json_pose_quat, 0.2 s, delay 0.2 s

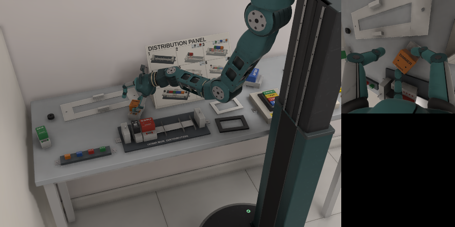R 425 -423 71, 46 -28 -84, -73 42 -54, 67, tips 0 -42 152, 37 21 152, -36 21 152. Base. Camera 640 971 1159, -20 -74 -64, -96 28 -2
{"arm": {"position": [0.425, -0.423, 0.071], "rotation": [0.138, -0.479, 0.832, -0.246], "gripper": 0.067, "thumb": [0.000, -0.042, 0.152], "index": [0.037, 0.021, 0.152], "middle": [-0.036, 0.021, 0.152]}, "base": [0.000, 0.000, 0.000]}

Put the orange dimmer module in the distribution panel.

{"arm": {"position": [0.425, -0.423, 0.062], "rotation": [0.138, -0.479, 0.831, -0.246], "thumb": [0.000, -0.043, 0.152]}}
